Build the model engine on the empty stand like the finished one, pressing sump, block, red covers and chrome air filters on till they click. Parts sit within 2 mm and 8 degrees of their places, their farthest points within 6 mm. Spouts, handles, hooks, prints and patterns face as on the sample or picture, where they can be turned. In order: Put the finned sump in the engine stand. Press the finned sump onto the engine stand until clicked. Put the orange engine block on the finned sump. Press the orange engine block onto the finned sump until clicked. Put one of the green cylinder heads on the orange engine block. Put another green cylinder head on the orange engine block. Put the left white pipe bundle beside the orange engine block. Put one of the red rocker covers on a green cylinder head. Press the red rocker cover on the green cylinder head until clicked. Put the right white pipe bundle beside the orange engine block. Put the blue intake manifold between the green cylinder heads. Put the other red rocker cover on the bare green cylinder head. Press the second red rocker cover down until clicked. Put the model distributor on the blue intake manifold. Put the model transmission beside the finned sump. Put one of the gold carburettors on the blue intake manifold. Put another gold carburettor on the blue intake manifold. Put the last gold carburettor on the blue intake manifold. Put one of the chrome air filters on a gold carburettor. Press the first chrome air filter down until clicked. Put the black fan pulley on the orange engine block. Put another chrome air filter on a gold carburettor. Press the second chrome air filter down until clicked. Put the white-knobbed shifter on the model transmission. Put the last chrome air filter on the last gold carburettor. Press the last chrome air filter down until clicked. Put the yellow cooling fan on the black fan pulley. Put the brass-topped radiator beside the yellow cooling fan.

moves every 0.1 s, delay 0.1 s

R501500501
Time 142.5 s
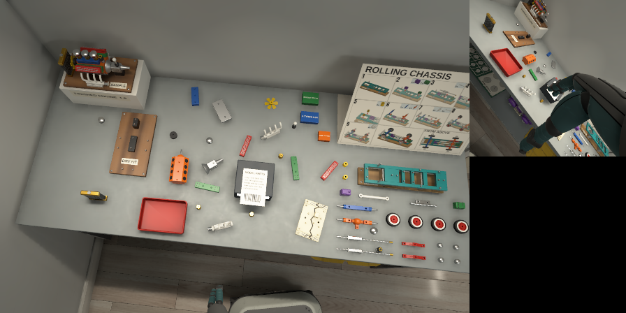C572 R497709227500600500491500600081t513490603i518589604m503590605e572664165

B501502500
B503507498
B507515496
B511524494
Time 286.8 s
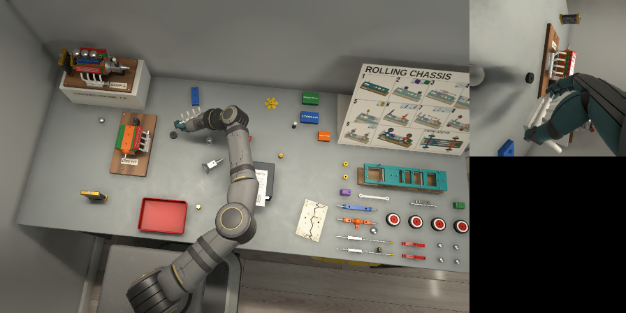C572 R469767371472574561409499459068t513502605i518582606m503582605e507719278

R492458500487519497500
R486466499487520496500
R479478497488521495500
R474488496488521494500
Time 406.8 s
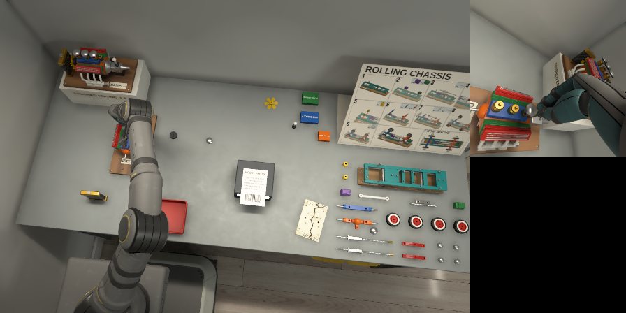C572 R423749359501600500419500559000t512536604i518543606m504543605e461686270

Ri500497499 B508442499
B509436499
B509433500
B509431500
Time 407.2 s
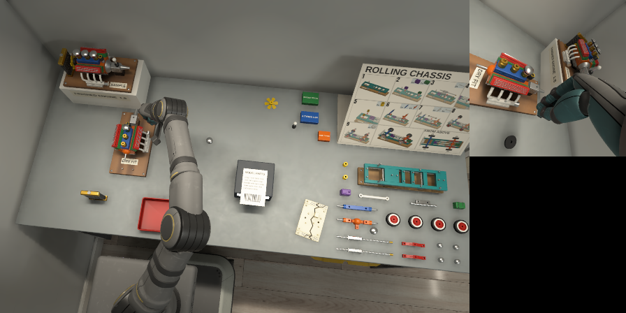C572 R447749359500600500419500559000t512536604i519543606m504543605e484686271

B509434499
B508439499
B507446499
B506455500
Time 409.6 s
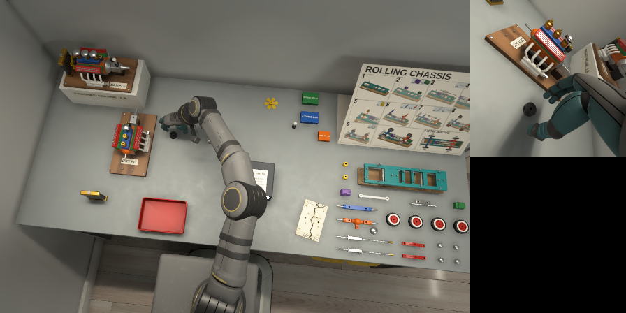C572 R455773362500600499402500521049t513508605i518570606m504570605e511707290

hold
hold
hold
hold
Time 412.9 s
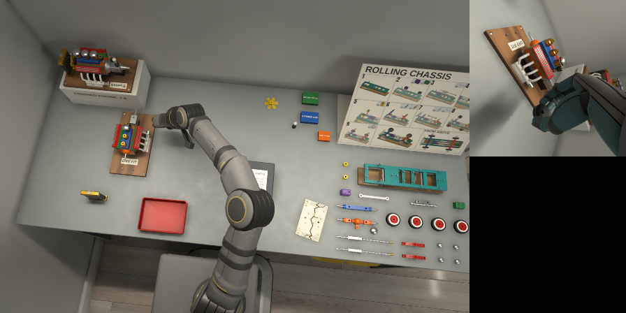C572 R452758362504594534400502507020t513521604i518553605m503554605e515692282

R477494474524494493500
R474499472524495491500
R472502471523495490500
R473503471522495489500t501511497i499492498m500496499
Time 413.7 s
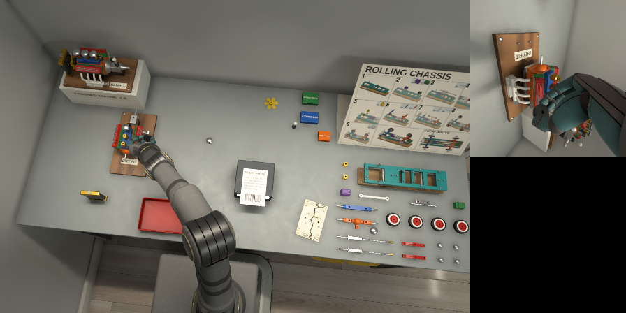C572 R436756346513563576402520500019t513522604i517553606m503554605e491669263

R473498473520496484500
R473500473519496483500
R473501472518495482500
R474503473518494481500t502511498i499493498
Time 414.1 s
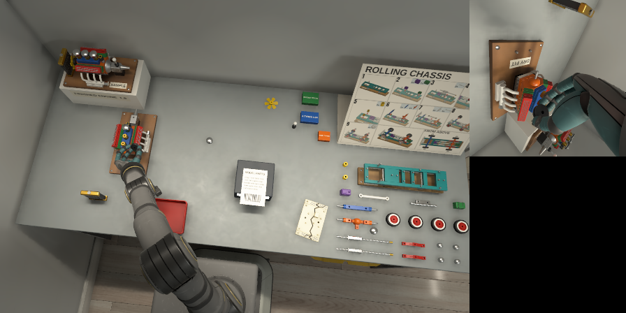C572 R428755339516545588406533501019t512521604i518553606m503554605e475667252

R475507474517494480500t502509498i499494498m501497499
R479515478516493480500
R484528484515493480500t501510498
R491538491513493481500
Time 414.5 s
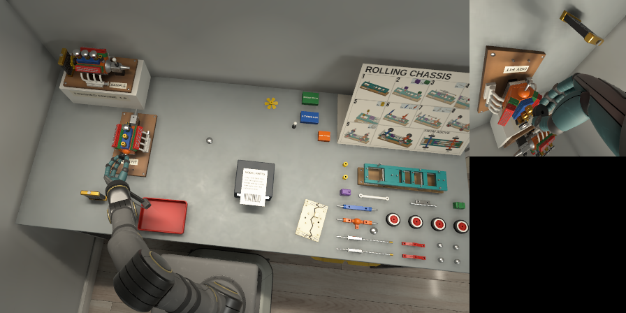C572 R420755331518523596414551503020t513521605i518553605m504553605e464670246

R497541500511493483500
R500536507508495487500
R502524510505496492500
R502513510503498496500
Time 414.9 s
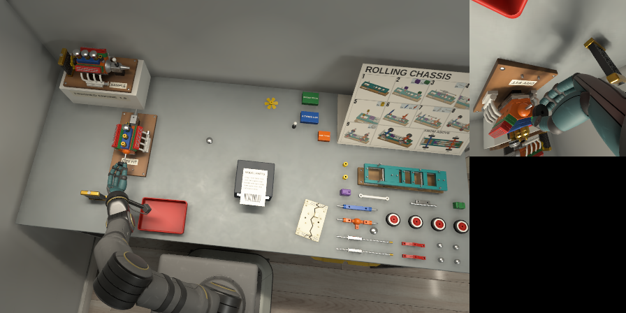C572 R416766328513505599426567506020t513521605i518553605m504553605e452679247

hold
hold
hold
R501500501
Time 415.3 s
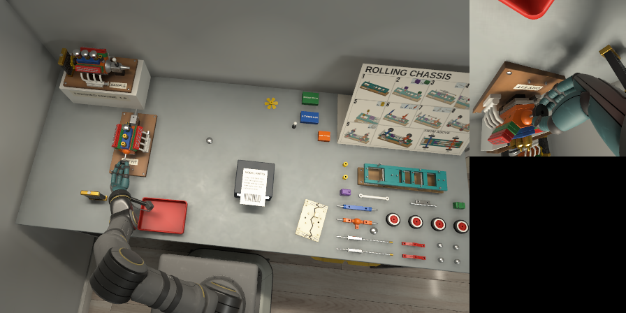C572 R417771331511501599430571507020t513521605i518553605m504553605e449683248

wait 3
R501500501501499500500
R501501502
R502501504
R502500506
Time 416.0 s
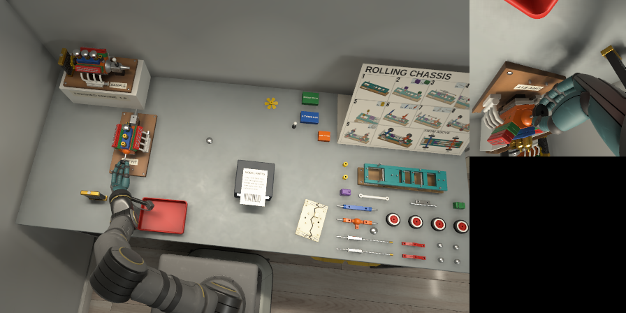C572 R417771332510500600430571507020t513521605i518553605m504553605e449683249

R502499508
R502499509
R501499509
R502500509
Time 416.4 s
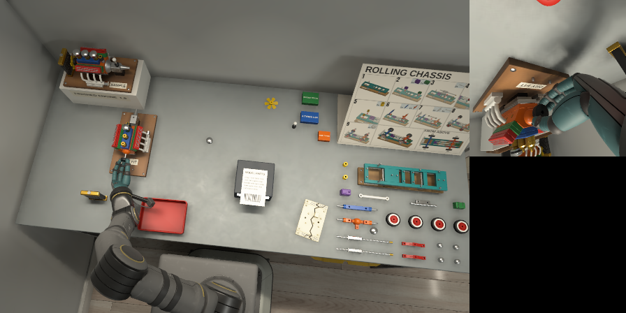C572 R417771334510500600430571507020t513521605i518553605m504553605e449683250

R502500509
R502500509
R502499509
hold
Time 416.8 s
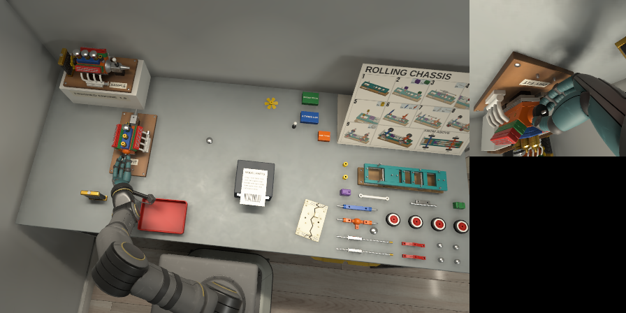C572 R417771336510500600430571507020t513521605i518553605m504553605e449684251

R501499503
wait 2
Rt500507498i500496499m500498499
Rt500502500i500499500m500499500
Rt500499500i500501500m500501500
Rt500499500i500501500m500502500
Rt500498500i500502500m500503500
Rt500498500i500503500m500503500
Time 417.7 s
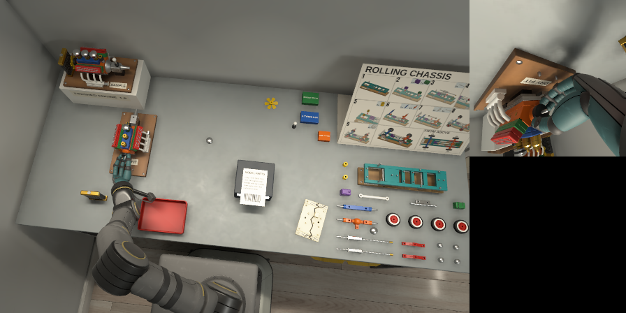C572 R417771338510500600430571507023t513519605i518555606m504555605e449684252

Rt500494500i500508500m500508500
R501500500i500509500m500508500
Rt500497500
hold
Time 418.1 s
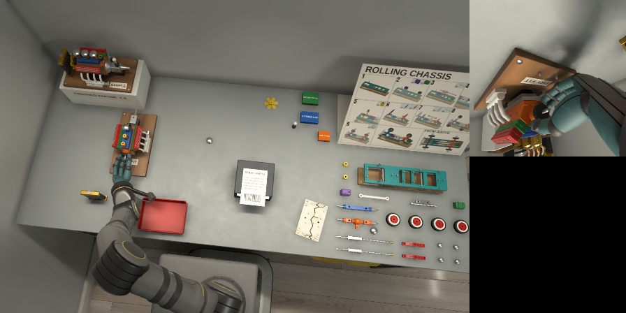C572 R417771338510500600430571507031t512516605i518559606m504560605e449684252

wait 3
R501499499
R501499497
R500499493
R500500489
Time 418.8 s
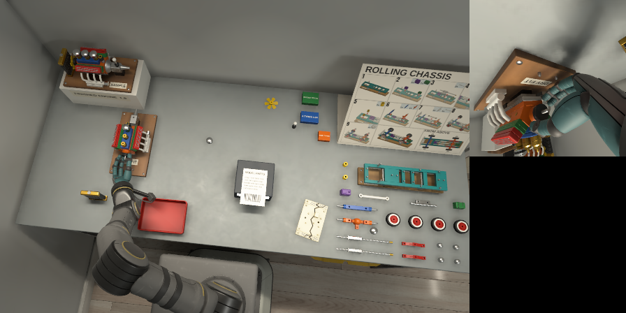C572 R417771338510500600430571507038t512514605i518565606m504564605e449684252

R499500486
R499500486
hold
hold
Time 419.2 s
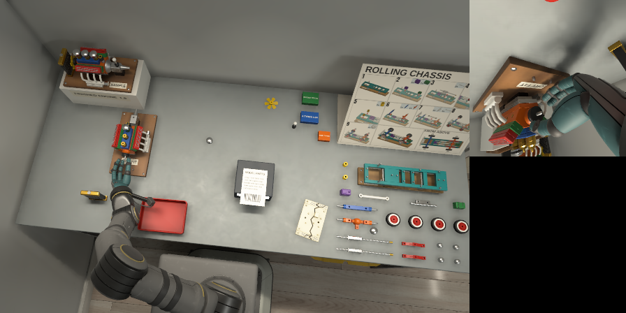C572 R417771333510500600430571507038t512514605i518565606m504564605e449683250

hold
hold
R501492499498501501500t500497500i500503500m500503500
R501484498496502502500
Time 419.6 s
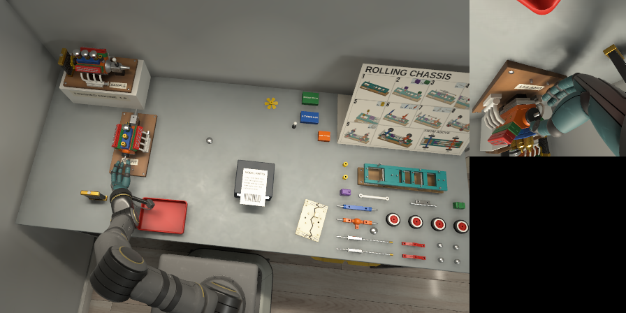C572 R417771332510500600430571507038t512514605i518565606m504564605e449683249

R502469499492503504500
R505458500487504506500
R512456504483505507500
R522462508480506508500
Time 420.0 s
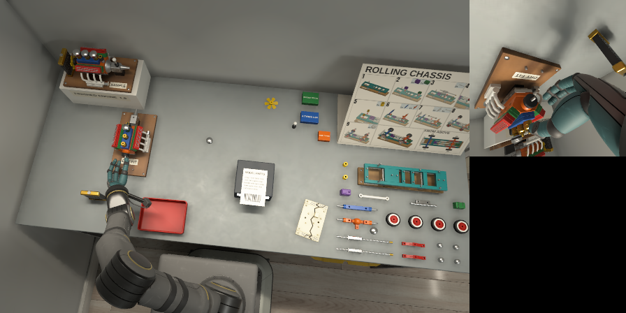C572 R417762332513510599427568503043t512511605i518567606m504567606e455677247

R532476513479507509500
R540487517478507510500
R545494519478507510500
R547496520478507509500
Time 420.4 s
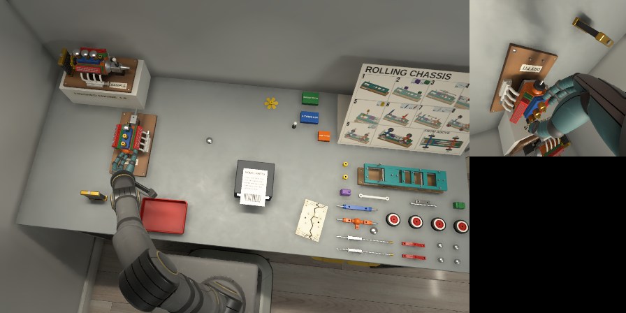C572 R427755335518534592420560493044t512511605i518568606m504567606e468668246

R548496520478507509500
R548495520478508509500
R549495520478508510500e534501519
R548495521478507510500
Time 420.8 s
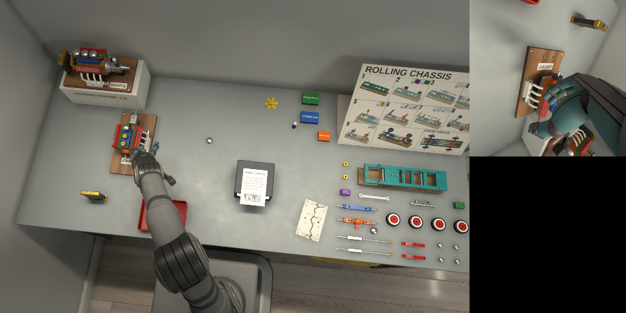C572 R440755340520555581415551487044t512511605i518568606m504567606e482666254

R548497521478507510500
R548497521478507510500
R548498520478507510500
R548498520478507510500
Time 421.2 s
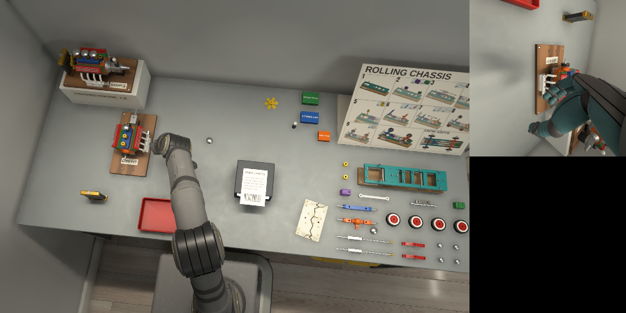C572 R455754347519575564409538483044t512511605i518568606m504567606e489667260

R548499520478507510500
R548499521478507509500
R547501520478507509500
R544505519478507509500
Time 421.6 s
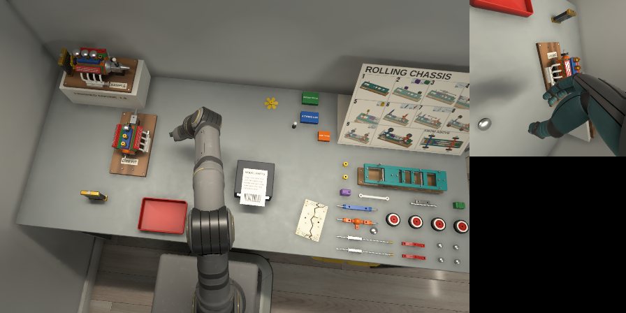C572 R470754352514590542404523483044t512511605i518568606m504567606e494673269

R537517515478507509500
R528530512479507509500
R517545508481506508500
R509552505483505507500
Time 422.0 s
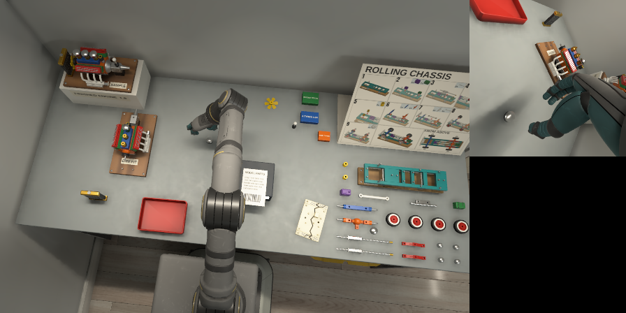C572 R483761357506599515401508487044t512511605i518568606m504567606e500686281

R503547502488504505500
R501535501492503504500
R500520500
hold
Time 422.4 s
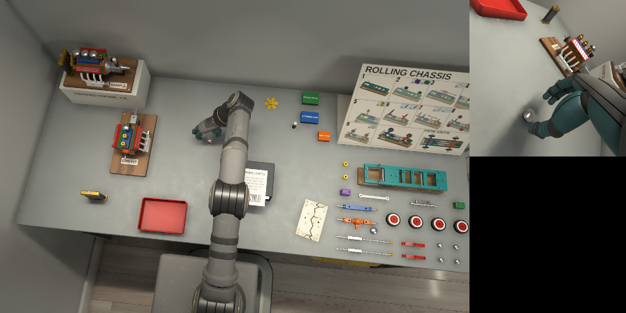C572 R484775358500600501400500491044t512511605i518568606m504567606e503701290

hold
hold
hold
R501508500t500506500i500495500m500495500
R501515499
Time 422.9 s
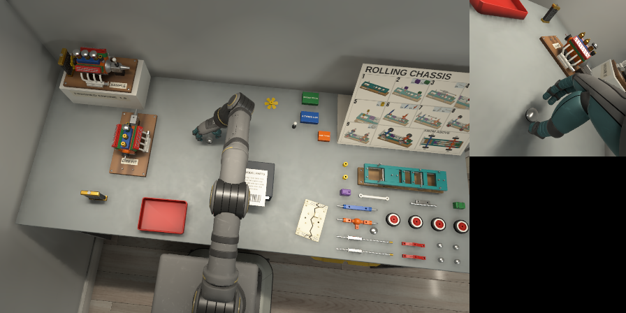C572 R484777358500600500400500491044t512511605i518567606m504567606e503703290

R501519499i500495500m500495500
R500517499t500505500i500494500m500494500
Rt500505500i500494500m500495500
R500505500t500505500i500494500m500494500
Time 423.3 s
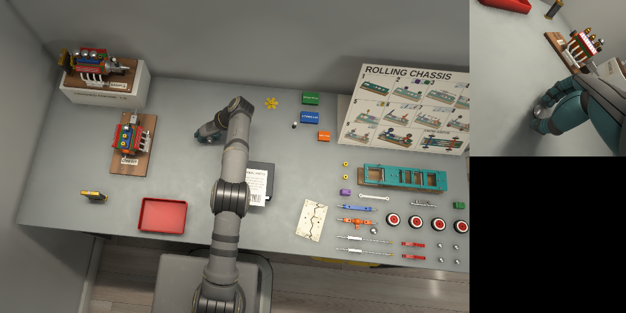C572 R484782358500600500400500491030t512518605i518561606m504560606e503705291

Rt500505500i500493500m500494500
Rt500505500i500493500m500494500
Rt500505500i500493500m500494500
Rt500501500i500498500m500494500
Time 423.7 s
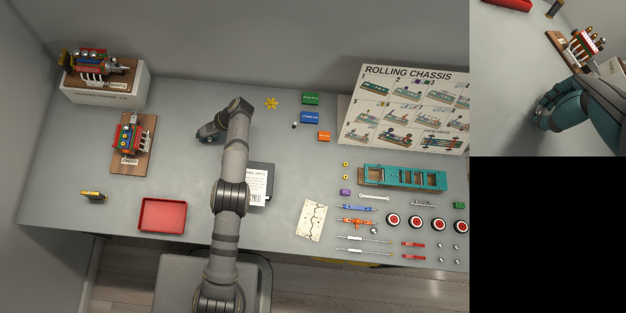C572 R484783358500600500400500491018t513523605i518553606m504553606e503706291

Rt500503499i500496499m500499499
Rt501508498i500494498m500499499
Rt501513496i499492497m500498498
Rt501514496i499492497m500497498
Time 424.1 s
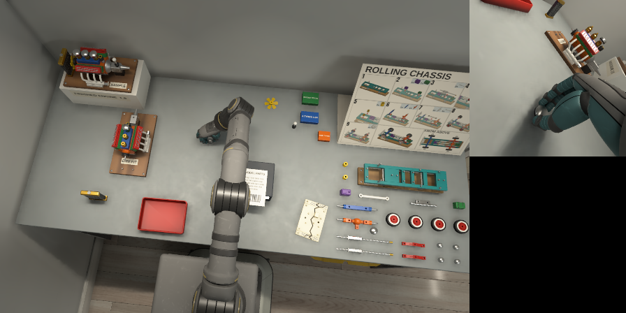C572 R484783358500600500400500491017t513523605i518552606m504552605e503706291

hold
Rm500496499
Rm500496499
hold
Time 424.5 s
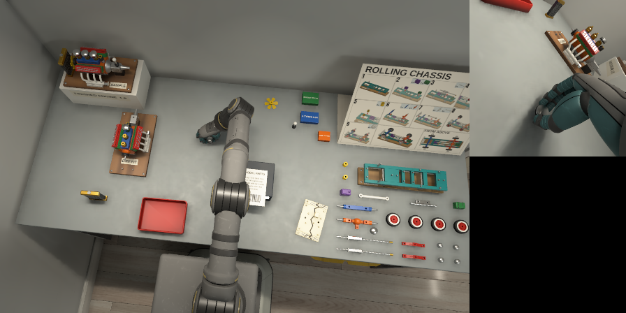C572 R484783358500600500400500491015t512524604i518551605m504552605e503706291

R500496500
R500490500
R495481499500501500500e493487497
R486472498500502500500
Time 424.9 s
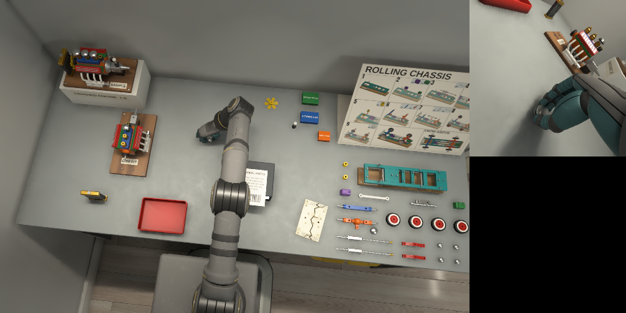C572 R484782358500600500400500491015t512524604i518551605m504552605e503706291

R472466497500503500500
R456466495500504499500
R444468494500505500500
R436470493500505500500
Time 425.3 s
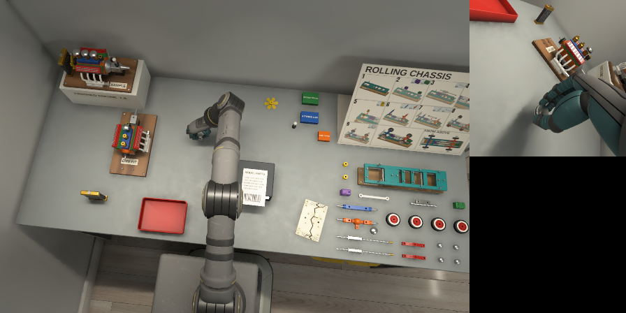C572 R475772357500600500400500495015t512524604i518551605m504552605e499698289

R433472493500505500500
R432473492500505500500
R431473492500505500500
R432473492501506500500
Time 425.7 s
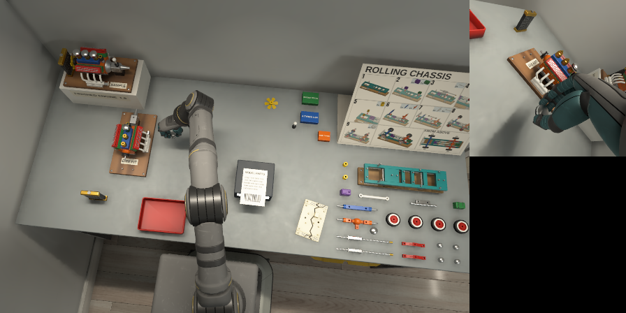C572 R453763354501600500400501500015t512524604i518551605m504552605e491691285

R432473493501506500500
R433474493501506500500
R439479494500505501500
R449487495500504501500
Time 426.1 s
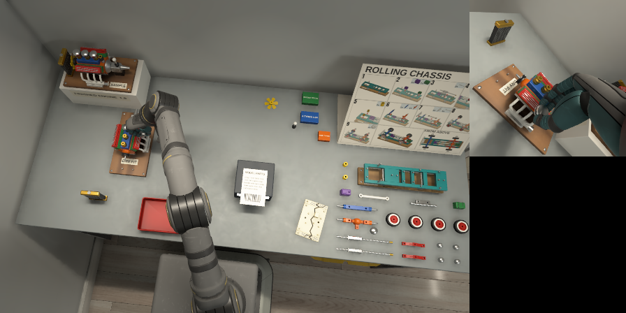C572 R431754352501600501400501507015t512524604i518551605m504552605e482688281

R464496497
R479502499
R491504500
hold
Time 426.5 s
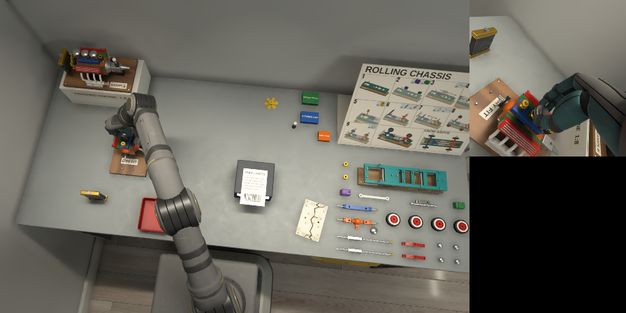C572 R419753351501600501400501510015t512524604i518551605m504552605e476690281

R500501500
hold
hold
hold
R501500501502500500500
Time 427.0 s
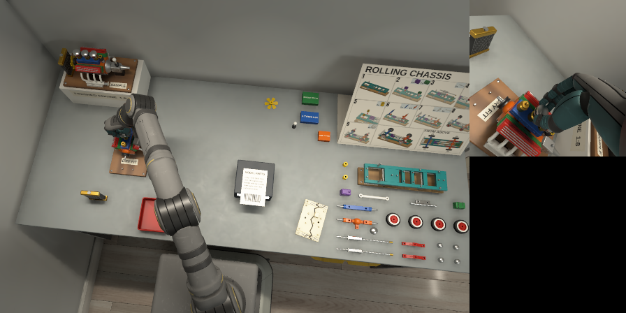C572 R418753351500600501400500510015t512524604i518551605m504552605e475691281

R502501502503500500500
R501502501
R501502500
R501502500
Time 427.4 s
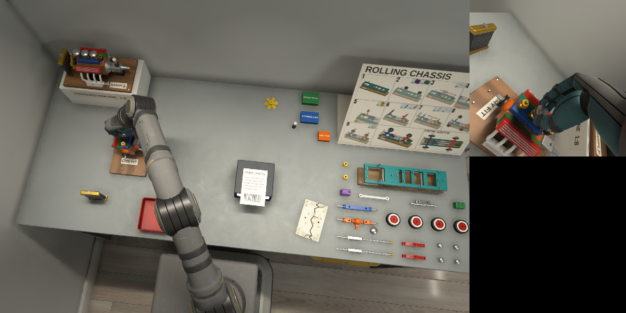C572 R418754352501600503400500510015t512524604i518551605m504552605e475690281

hold
R501502500
R501503500
R501504500
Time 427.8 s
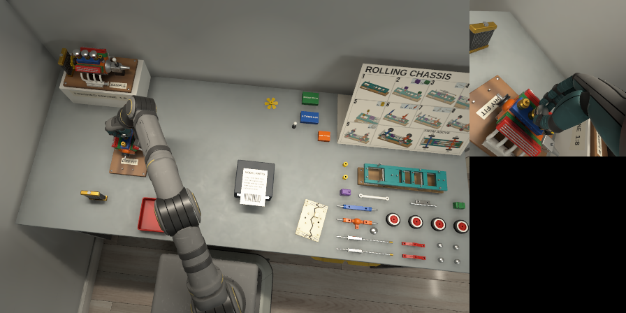C572 R418755352501600503400500510015t512524604i518551605m504552605e475690281

R501503500
R501502500
hold
hold
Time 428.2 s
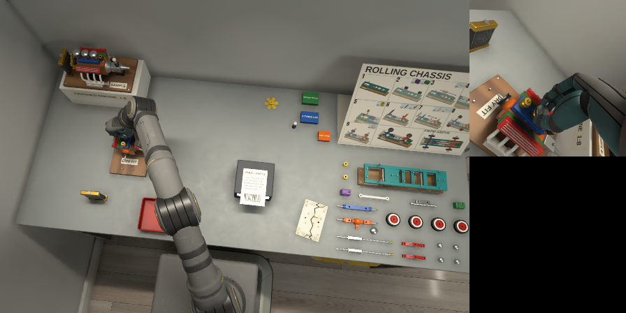C572 R418756352500600503400500510015t512524604i518551605m504552605e475690281

hold
Rt501509498i500494498
R501499500t500503499i500498499m500499499
Rt500499500i500501500m500501500
